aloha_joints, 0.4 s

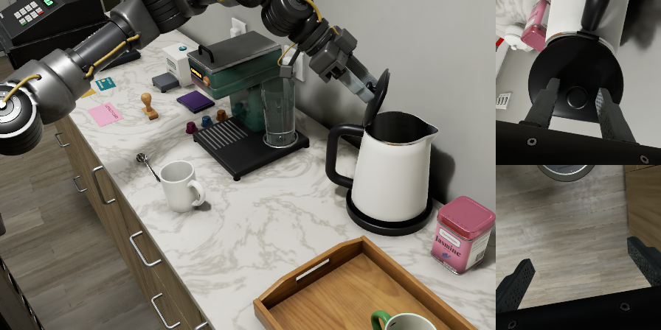R joints 158 -2 -119 101 -39 61 -156, 386 11 1269, 0 0 -100, 0 100 0, 110. L joints 53 112 -40 85 -62 -4 111, 345 848 1191, 55 46 -70, -64 77 0, 44. Torso joints 747. Camera 923 264 1649, -70 38 -61, 53 84 -9
[0.919, 1.954, -0.706, 1.489, -1.086, -0.068, 1.933, 0.40, 2.758, -0.036, -2.083, 1.757, -0.682, 1.057, -2.728, 1.00, 0.747]

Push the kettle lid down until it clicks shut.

[0.794, 1.819, -0.613, 1.281, -1.025, -0.092, 1.812, 0.40, 2.759, -0.036, -2.082, 1.757, -0.682, 1.058, -2.728, 1.00, 0.747]
